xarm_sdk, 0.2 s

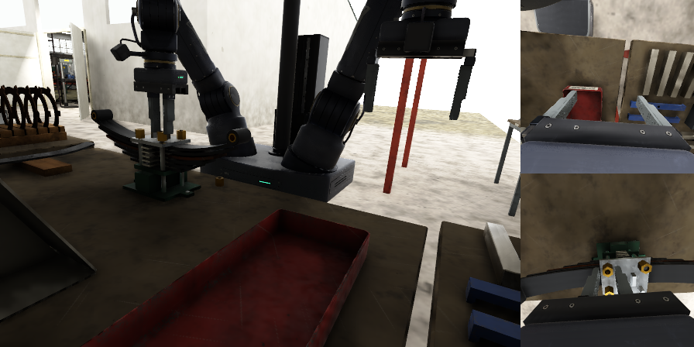R 448 -49 155, 0 0 -100, 3 -100 0, 27. L 376 423 234, 0 0 -100, 0 100 0, 110. Base. Camera 914 484 258, -82 -49 -28, -53 85 5
right.set_servo_cartesian([448.3, -48.7, 155.4, 179.9, -0.2, 1.9])
right.set_gripper_position(211)
left.set_servo_cartesian([376.4, 423.3, 233.6, -179.9, -0.1, -180.0])
left.set_gripper_position(850)
base.move(0.0, 0.0, 0.0)

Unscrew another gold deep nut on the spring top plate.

right.set_servo_cartesian([448.7, -49.4, 152.7, 179.8, -0.2, -11.6])
left.set_servo_cartesian([376.5, 423.2, 233.6, -179.9, -0.1, -180.0])
